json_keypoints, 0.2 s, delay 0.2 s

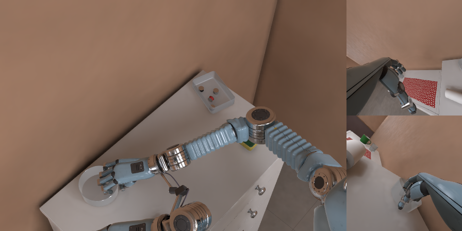R 663 -320 32, 24 -7 -97, 96 15 23, 22, tips 16 67 127, 25 106 127, 6 105 127, -11 101 122, -28 107 106. L 620 -3 348, 0 0 -100, -100 0 0, 108, tips 16 -23 126, 25 -155 127, 6 -155 127, -11 -156 122, -28 -156 103. Camera 526 441 1526, -3 -57 -82, -100 3 2
{"right": {"points": [633.9, -311.2, 148.2, 642.3, -323.4, 27.3, 683.1, -317.0, 36.9], "thumb": [16.2, 66.6, 126.8], "index": [25.0, 105.9, 127.4], "middle": [6.4, 105.2, 127.1], "ring": [-11.2, 101.1, 121.9], "little": [-28.4, 106.7, 106.1]}, "left": {"points": [620.1, -3.5, 467.6, 555.9, -3.6, 347.8, 683.9, -3.3, 347.5], "thumb": [16.1, -22.9, 126.3], "index": [24.9, -155.2, 127.3], "middle": [6.5, -155.1, 127.3], "ring": [-11.3, -155.9, 122.4], "little": [-27.9, -155.7, 103.1]}}

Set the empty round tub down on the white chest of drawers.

{"right": {"points": [632.9, -311.1, 159.9, 634.5, -324.4, 37.3, 689.1, -315.8, 50.3], "thumb": [16.1, 62.4, 126.9], "index": [24.8, 115.7, 127.5], "middle": [6.4, 115.9, 127.3], "ring": [-11.2, 116.1, 122.1], "little": [-27.6, 119.4, 106.0]}, "left": {"points": [619.9, -3.6, 467.8, 555.7, -3.7, 347.9, 683.7, -3.4, 347.7]}}
